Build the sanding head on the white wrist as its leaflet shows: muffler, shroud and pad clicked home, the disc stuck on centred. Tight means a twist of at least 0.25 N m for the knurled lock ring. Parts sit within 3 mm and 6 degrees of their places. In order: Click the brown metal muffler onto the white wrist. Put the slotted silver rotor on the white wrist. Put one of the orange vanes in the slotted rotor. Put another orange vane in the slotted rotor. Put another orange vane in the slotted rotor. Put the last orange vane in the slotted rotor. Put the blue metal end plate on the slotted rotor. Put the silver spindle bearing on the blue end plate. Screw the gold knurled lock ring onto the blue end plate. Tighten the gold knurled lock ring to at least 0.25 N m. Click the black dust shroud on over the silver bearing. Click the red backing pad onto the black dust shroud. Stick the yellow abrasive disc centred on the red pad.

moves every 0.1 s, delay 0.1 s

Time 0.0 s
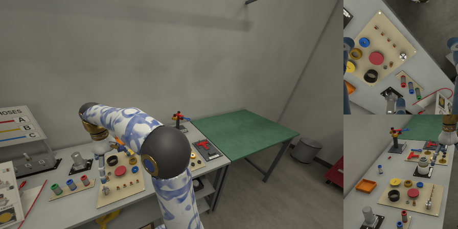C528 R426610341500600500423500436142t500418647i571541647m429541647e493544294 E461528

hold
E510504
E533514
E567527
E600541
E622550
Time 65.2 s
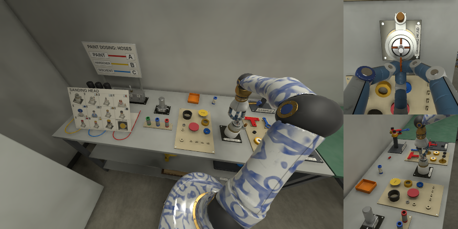C547 R593636369520598497438510422000t500492646i508504646m494503646e569550294 E509547

R502504500499501499500
R502504499499502499500
R502504499
R502504500
R501504500
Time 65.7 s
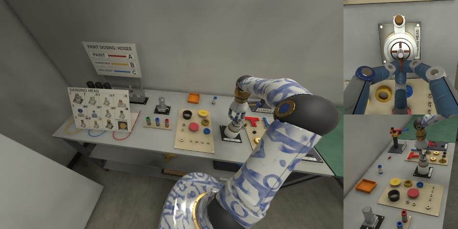C547 R594639369521598496437510423000t500492646i508504646m494503646e569551295 E509547

R500505500
R500505500
R500504500
R499503500i493494495m503498498
R499502500
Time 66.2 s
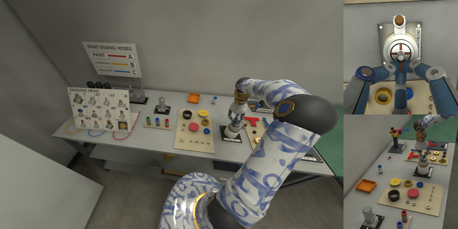C547 R594641369521598496437510423000t500492646i508504646m494503646e570552296 E509547

R499502500
R501503499501500505500
R504503499502500510500
R505503499503500513500
R504503499502500512500t500505498i495495497m503498499
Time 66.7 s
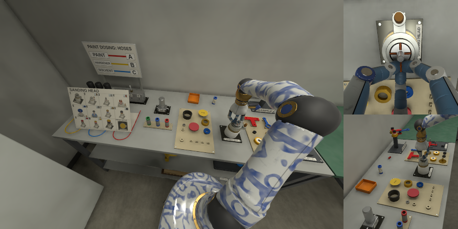C547 R595643369514599497436507423000t500492646i508504646m494503646e572553295 E509547

R503502500501500508500t500502499i498498499m501499499
Rt500499500i501500500m499500500
R500500500t500499500i501501500m499501500
Rt500498500i502501500m498501500
Rt500498500m498501500
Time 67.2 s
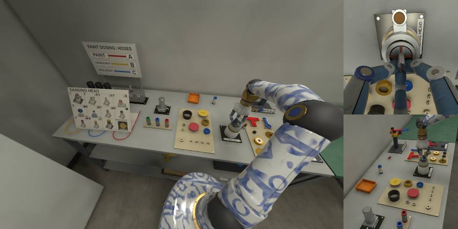C547 R595644369502600499436501423003t500490647i509505646m493504646e577555294 E509547

Rt500495500i504502500m495503500
Rt500495500m495503500
hold
hold
hold
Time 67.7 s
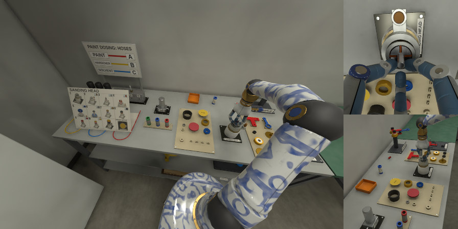C547 R595644369502600499436501423014t500485647i513507646m488507646e577555294 E509547

hold
R500490500m499501500
R498480500
R489477500
R478482501500501500500t500497500i503502500m498501500
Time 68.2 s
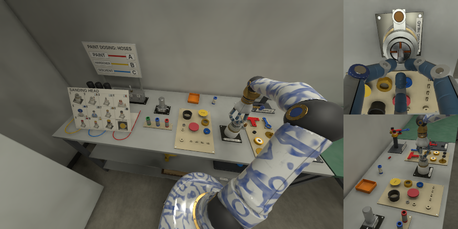C547 R595638369503600499436501424016t500484647i513508646m486508646e576554293 E509547

R466500502500505500500t500491500i508505500m493504500
R459519502500509501500t500486500i512507500m488507500
R456530503500511501500t500484500i514508500m485508500
R457532502500512501500
R458533502501512501500
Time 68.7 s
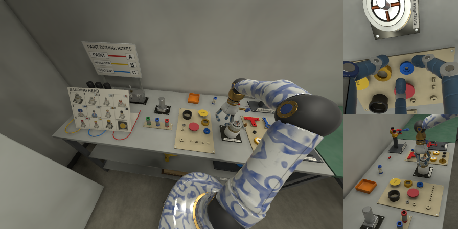C547 R575645370502600499426501433045t500468647i526515646m474515646e569551294 E509547

R460534502501512501500
R467534502501511501500
R476533501501511501500
R488527500501512501500
R496520499501511501500
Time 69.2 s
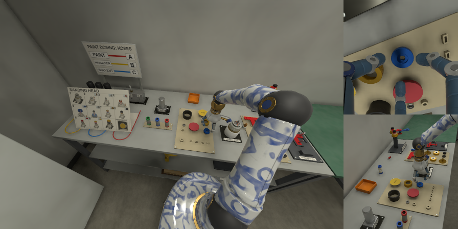C547 R558662370500600500413500450054t500465647i530517646m469517646e564554302 E509547

R499511500501507500500
hold
R500500500500500500500
hold
R500500500
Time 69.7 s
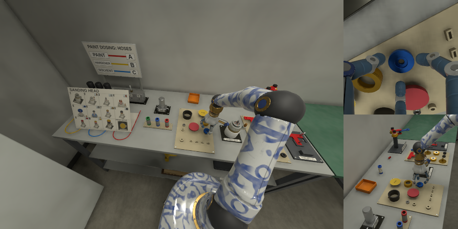C547 R558666370500600500409500458054t500465647i530517646m469517646e564555305 E509547

R500503500
R500507500
R500510500
R499511500
R500509500
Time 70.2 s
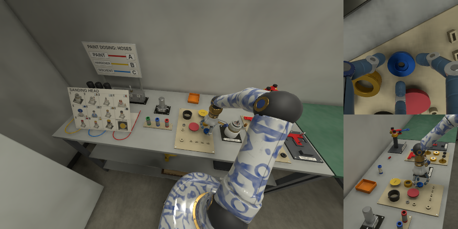C547 R558670370500600500409500458054t500465647i530517646m469517646e564557306 E509547

R500507500
hold
R500501500
hold
Rt500506500i496497500m504498500
Rt500511500i491495500m509495500
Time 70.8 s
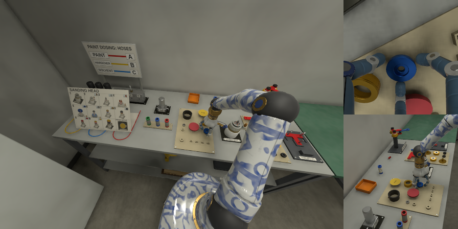C547 R558672370500600500409500458054t500465647i530517646m469517646e565558307 E509547

Rt500505500i496498500m505498500
Rt500503499i495497499m505498499
Rt500505497i492495496m509495496
Rt500507497i491494496
Ri491495497
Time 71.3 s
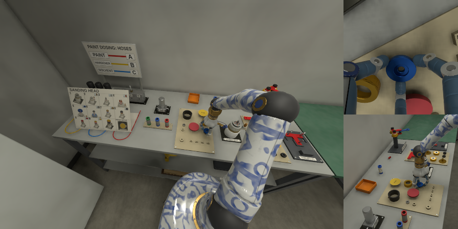C547 R558672370500600500409500458042t500471646i525514646m474514646e565558307 E509547

hold
hold
R500489500t500506498
R502477500
R511467499
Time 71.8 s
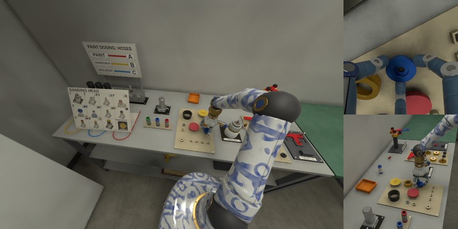C547 R558668370500600500409500458042t500472646i525514646m474514646e564556305 E509547

R522461498
R532460497
R539461497
R543463498
R545464498
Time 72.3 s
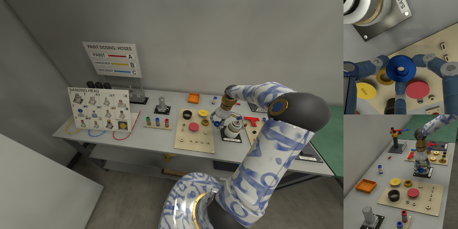C547 R573649369500600501409500458042t500472646i525514646m474514646e566551297 E509547

R545465497
R544468497
R542476498
R537488498
R523503499
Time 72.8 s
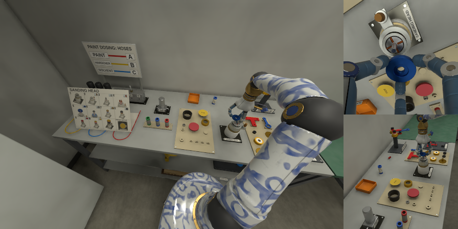C547 R595633368500600500409500458042t500472646i525514646m474514646e572551292 E509547

R509513499
R502511500
hold
hold
hold
hold
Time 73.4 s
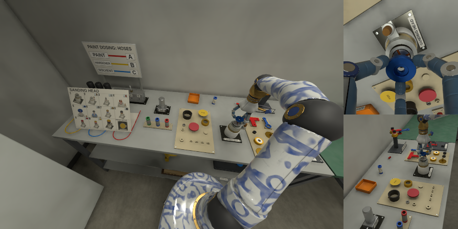C547 R600637368500600500409500458042t500472646i525514646m474514646e575553293 E509547

hold
R499501499
R499504499
R500505500
R500505500
R500505500
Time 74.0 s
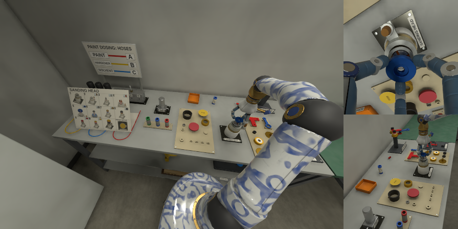C547 R600639368500600500409500458042t500472646i525514646m474514646e575553293 E509547

R500506500
R500506500
R500506500
R500505500
R500505500
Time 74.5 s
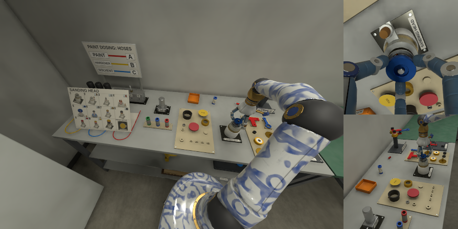C547 R600642368500600500409500458042t500472646i525514646m474514646e576554294 E509547

R500505500
R500505500
R500505500
R500506500
R500505500t500503499i495498498m504498499
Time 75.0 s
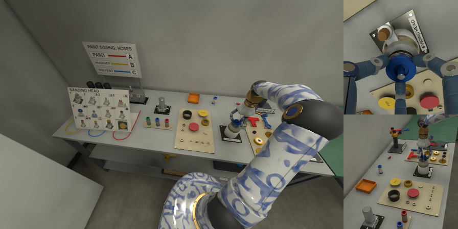C547 R600645368500600500409500458042t500472646i525514646m474514646e576555295 E509547

Rt500499500i499500500m501500500
Ri501500500m499500500
Rt500498500i502501500m499501500
Rt500498500i502501500m498501500
Rt500497500i502502500m498501500
Rt500497500i503502500m497502500
Rm498501500
Rt500498500m498501500
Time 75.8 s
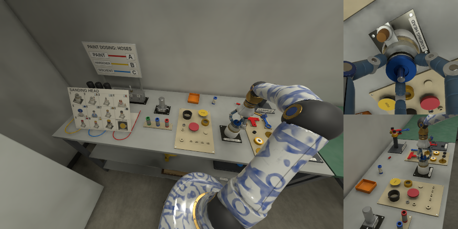C547 R600646368500600500409500458050t500467646i529516646m471516646e577555295 E509547

Rt500498500i501501500m499501500
hold
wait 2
R500489500
R498479500
R488474502
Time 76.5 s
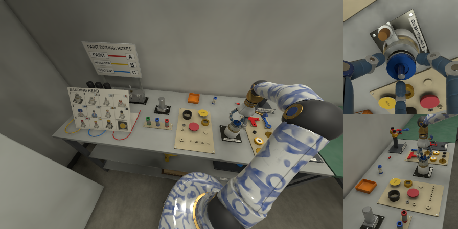C547 R600643368500600500409500458055t500465646i531518646m469517646e576555294 E509547

R475478505t500502500i498499500m502499500
R461492509500497500500t500508500i493496500m507496500
R450507511499494501500t500511500i490494500m510495500
R446515512499493501500t500508500i493496500m507497500
R446517512500492500500t500503499i496498499m504498499
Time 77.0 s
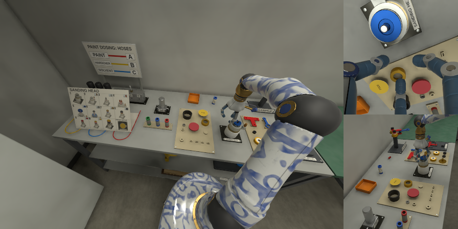C547 R578640372500600500413500452036t500474646i523513646m477513646e568551296 E509547

R447517511500492500500t500501500i499500500m501499500
R446517512500493500500i499500500
R445517513501493501500t500504500i495497499m505497499
R446517511500493501500t500501501i499499501m501500501
R447517511500492500500t500501500i499499500m501499500
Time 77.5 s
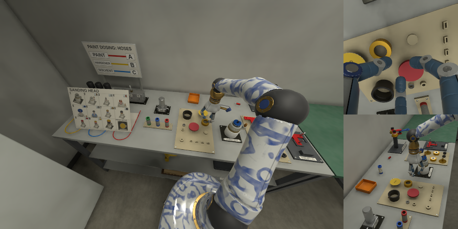C547 R552648378500600500419500441030t500477646i519511646m480511646e562553302 E509547

R446518512500492500500t500504498i495497498m505497498
R446518512501493500500t500501500i500500501m501500500
R449520511501493501500i501500501
R457523509501493501500
R467525507500493500500i501501500
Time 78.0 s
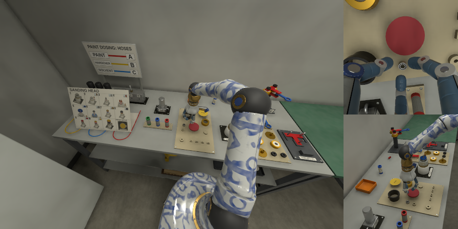C547 R525658383500600500428500431028t500478646i519511647m482511646e552559314 E509547

R481524504500492500500
R492521501501493501500m499500500e502512510
R499512500501496501500
hold
hold
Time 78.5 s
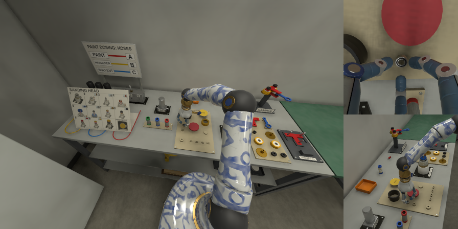C547 R517668385500600500436500423029t500478646i519511647m481511646e550566321 E509547

hold
hold
hold
R500506499
R500512499
R500513499
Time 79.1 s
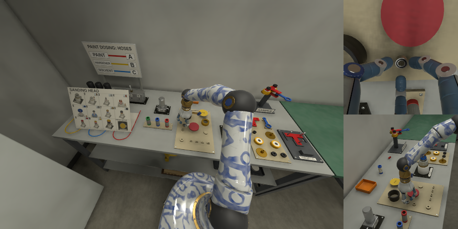C547 R518669385500600500436500424029t500478646i519511647m481511646e550567321 E509547

R499510499
hold
R500502500
hold
Rt500505500i496497500m504498500
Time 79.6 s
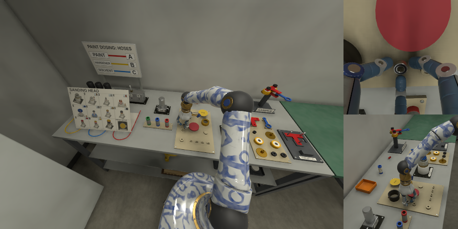C547 R517673384499600500436500424029t500478646i519511646m481511646e550568322 E509547

hold
Rt500505500i496497500
Rt500503500i496498500m504498500
Rt500503499i496498498m503498499
Rt500505498i493496497m506496497
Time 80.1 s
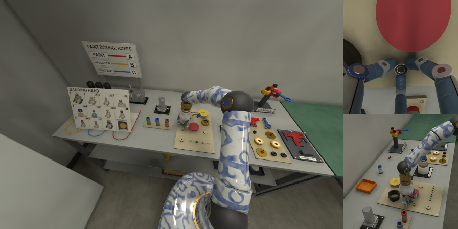C547 R517673385500600500436500424020t500483647i516509647m484509647e550568322 E509547

hold
Rt500506498i493496497m507496497
hold
hold
R500489500m506496497
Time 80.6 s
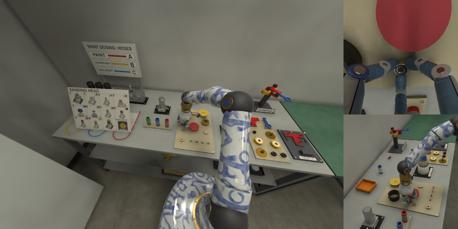C547 R517673385500600500436500424017t500484647i515508646m485509646e550568322 E509547

R502477499
R513467497500502499500
R526464495500505500500
R538464492500507500500
R545467490499507500500
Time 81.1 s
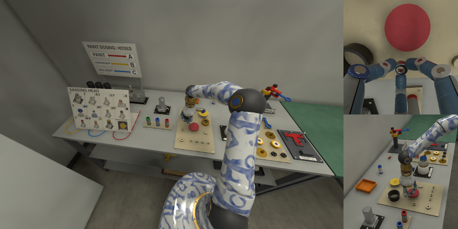C547 R527657383500600501431501428017t500484647i515508646m485509646e554559313 E509547

R548470490499506500500
R549471490499506500500
R550471489500507500500
R549472489500507500500
R549473489499506500500
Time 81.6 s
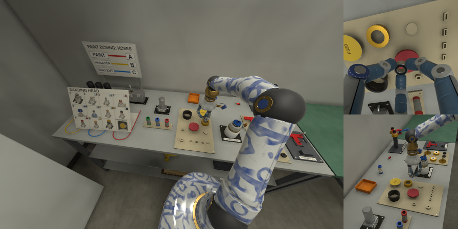C547 R551643378500600501424500436017t500484647i515508646m485509646e561553303 E509547

R550473490499506499500
R552476490499507499500
R553480489500507500500
R554487489500506500500
R555493488499506500500
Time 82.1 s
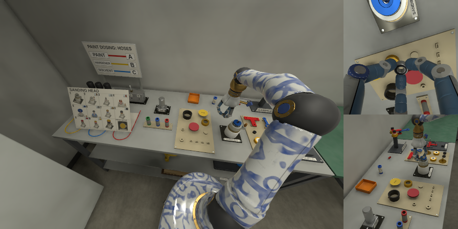C547 R581630372500600501416500446017t500484647i515508646m485509646e568550293 E509547

R550500489499507499500
R541506491500507499500
R526512495500506499500
R512515497500506500500
R504511499
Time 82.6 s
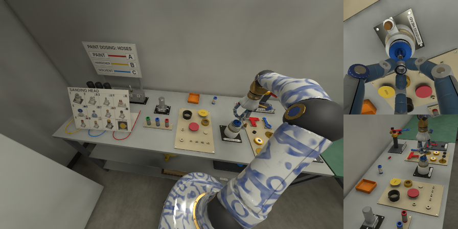C547 R599633368500600500411500455017t500484647i515508646m485509646e574552293 E509547

hold
R500500500500501499500
hold
hold
hold
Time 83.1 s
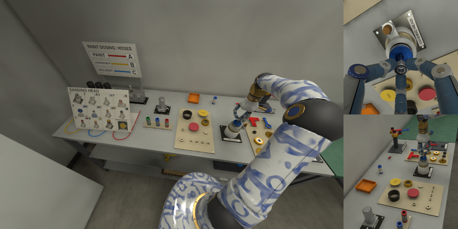C547 R599635368500600500409500458017t500484647i515508646m485509646e575553293 E509547

hold
R500500500
R500502500
R500504500
R500505500
R500505500
R500506500
R500506500
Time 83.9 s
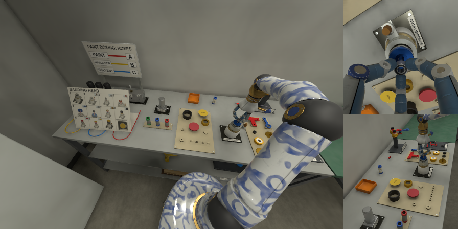C547 R600637368500600500409500458017t500484647i515508646m485509646e575553293 E509547

R500499500
hold
hold
hold
hold
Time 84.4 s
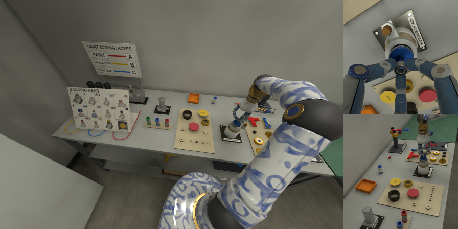C547 R600637368500600500409500458018t500484647i514508646m485509646e575553293 E509547

hold
R500497499
R500494499
R500494500
hold
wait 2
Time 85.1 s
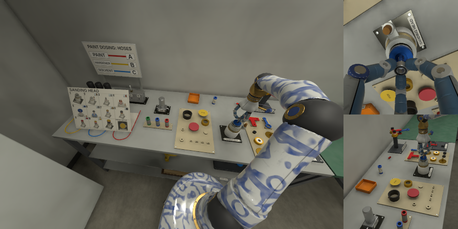C547 R600635368500600500409500458018t500484647i514508646m485509646e575553293 E509547

R500500499
hold
R500501499
R500504499
R500505500
R500505500
R500505500
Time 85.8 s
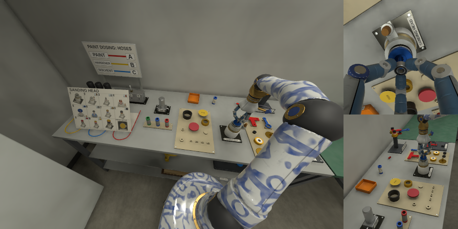C547 R600637368500600500409500458018t500484647i514508646m485509646e575553293 E509547

R500506500
R500506500t500506497i495496498
R500505500
R500505500
R500505500
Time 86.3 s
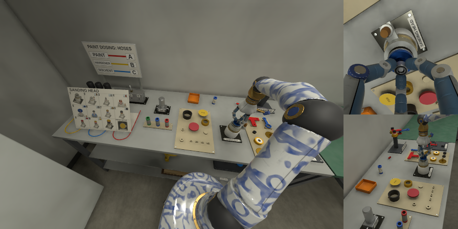C547 R600640368500600500409500458018t500484646i515508647m485509646e576554294 E509547

R500505500i493497497
R500505500
R499504500t500503499i496498499m503498499
R500500500t500500501i501500500m501500500
Rt500499500m499501500
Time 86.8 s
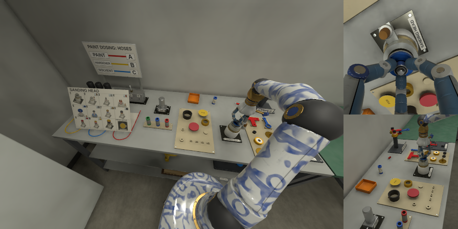C547 R600642368500600500409500458017t500484646i515508646m485509646e576554294 E509547

Rt500498500i502501500m499501500
R500500500i502501500m498501500
Rt500497500i503502500m497501500
Rt500494500i505503500m496502500
Rt500494500i504503500m497501500
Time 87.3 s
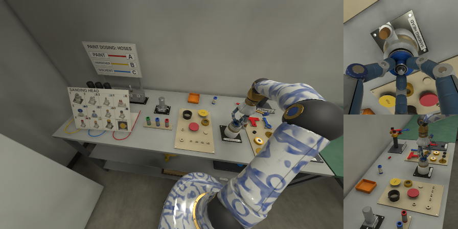C547 R600642368500600500409500458024t500481647i518509647m483511646e576554294 E509547

Rt500496500i502502500
Rt500502500i499500500m500499500
R500500500t500502500
R500501500t500505498i494497498m505497498
Rt500505498i493496497m507496497
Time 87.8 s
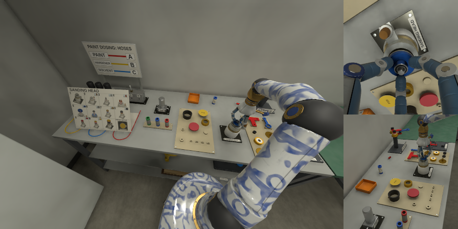C547 R600642368500600500409500458027t500479646i519511646m482511646e576554294 E509547

Rt500505498i493496497
hold
Rm504498499
hold
R500499500
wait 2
R499500500
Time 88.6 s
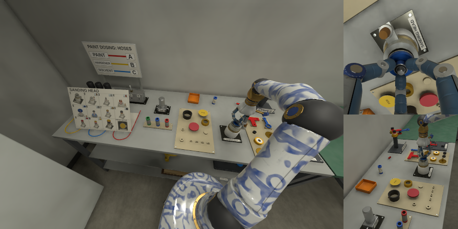C547 R600642368500600500409500458019t500482645i515508645m485508645e576554294 E509547

R499501500i497499499
Rt500501500i498500500m501499500
Rt500499500i500501500m499500500
Ri501501500m499501500
Rt500498500i502501500m498501500
